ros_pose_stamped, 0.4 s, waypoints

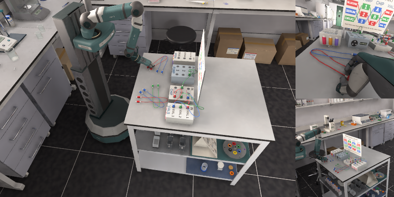R 414 198 5, 9 50 -86, 99 -16 0, 13, tips 18 27 106, 18 66 107, 6 43 75. Base. Camera 1009 -1028 1173, -30 58 -76, 91 41 -5
pose: {position: {x: 0.4141, y: 0.1984, z: 0.0050}, orientation: {x: -0.736, y: -0.624, z: -0.201, w: 0.169}}
gripper: {position: 0.0126}
thumb: {thumb_x: 0.0177, thumb_y: 0.0271, thumb_z: 0.1063}
index: {index_x: 0.0175, index_y: 0.0661, index_z: 0.1075}
middle: {middle_x: 0.0061, middle_y: 0.0434, middle_z: 0.0746}
base: {forward: 0.0000, left: 0.0000, turn_left: 0.000}

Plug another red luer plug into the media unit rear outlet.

pose: {position: {x: 0.4085, y: 0.1821, z: 0.0015}, orientation: {x: -0.746, y: -0.613, z: -0.202, w: 0.165}}
thumb: {thumb_x: 0.0178, thumb_y: 0.0271, thumb_z: 0.1063}
index: {index_x: 0.0175, index_y: 0.0662, index_z: 0.1075}
middle: {middle_x: 0.0063, middle_y: 0.0435, middle_z: 0.0744}
base: {forward: -0.0001, left: 0.0000, turn_left: 0.000}
